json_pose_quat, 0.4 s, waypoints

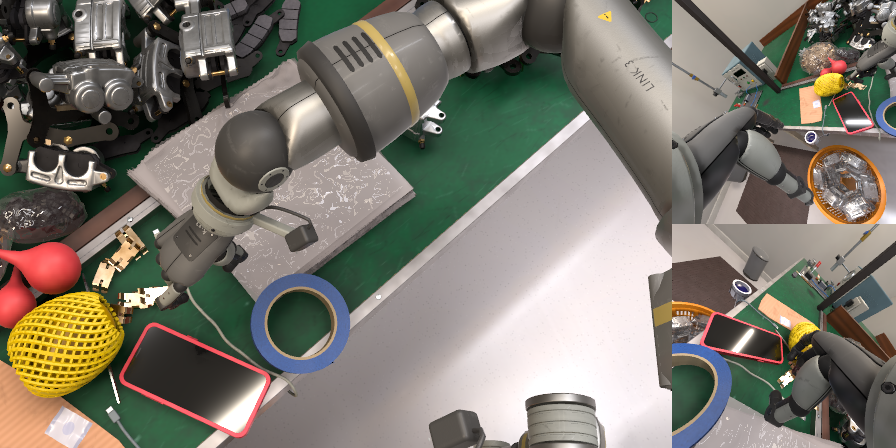R 642 -278 81, 0 0 -100, 76 65 0, 30, tips 13 10 92, 13 68 92, 5 37 63, -8 34 56, -18 32 50. L 509 -34 281, 0 0 -100, -100 0 0, 81, tips 13 10 103, 18 -89 104, 3 -90 105, -11 -90 102, -24 -88 86. Camera 483 -43 849, 3 -38 -93, -100 -6 -1
{"right": {"position": [0.642, -0.278, 0.081], "rotation": [0.001, -0.419, -0.908, 0.001], "gripper": 0.030, "thumb": [0.013, 0.010, 0.092], "index": [0.013, 0.068, 0.092], "middle": [0.005, 0.037, 0.063], "ring": [-0.008, 0.034, 0.056], "little": [-0.018, 0.032, 0.050]}, "left": {"position": [0.509, -0.034, 0.281], "rotation": [0.000, 0.708, -0.707, 0.000], "gripper": 0.081, "thumb": [0.013, 0.010, 0.103], "index": [0.018, -0.089, 0.104], "middle": [0.003, -0.090, 0.105], "ring": [-0.011, -0.090, 0.102], "little": [-0.024, -0.088, 0.086]}}

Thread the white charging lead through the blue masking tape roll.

{"right": {"position": [0.657, -0.270, 0.054], "rotation": [0.000, -0.420, -0.908, 0.001], "gripper": 0.008, "thumb": [0.014, 0.025, 0.090], "index": [0.014, 0.054, 0.091], "middle": [0.005, 0.036, 0.063]}}
